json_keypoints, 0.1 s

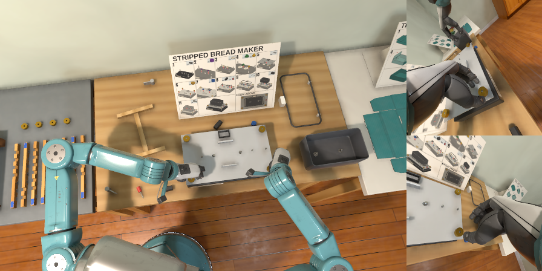R 560 -305 164, -1 0 -100, 97 -22 0, 34, tips 15 22 124, 24 72 126, 6 71 125. L 446 -26 125, 0 0 -100, -52 85 0, 35, tips 15 -22 125, 24 -72 126, 6 -71 126. Base. Camera 268 -124 1195, 31 8 -95, 26 -97 0
{"right": {"points": [561.0, -305.1, 284.4, 533.9, -299.3, 164.5, 586.9, -311.5, 164.3], "thumb": [15.2, 22.0, 124.1], "index": [23.7, 71.8, 125.6], "middle": [6.2, 71.2, 125.1]}, "left": {"points": [445.2, -25.4, 245.5, 431.5, -2.3, 125.4, 460.1, -48.8, 125.5], "thumb": [15.4, -21.9, 124.7], "index": [24.1, -71.7, 125.8], "middle": [6.2, -71.5, 125.6]}, "base": [0.0, 0.0, 0.000]}

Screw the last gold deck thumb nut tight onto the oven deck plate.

{"right": {"points": [560.9, -305.1, 284.4, 533.8, -299.4, 164.6, 586.9, -311.6, 164.3], "thumb": [14.7, 21.5, 124.3], "index": [23.9, 72.0, 126.0], "middle": [6.3, 71.0, 125.0]}, "left": {"points": [444.2, -25.8, 245.5, 427.8, -4.5, 125.4, 461.8, -47.1, 125.6], "thumb": [15.4, -21.6, 124.7], "index": [24.1, -71.6, 125.8], "middle": [6.5, -71.5, 125.6]}, "base": [-0.1, 0.1, 0.000]}
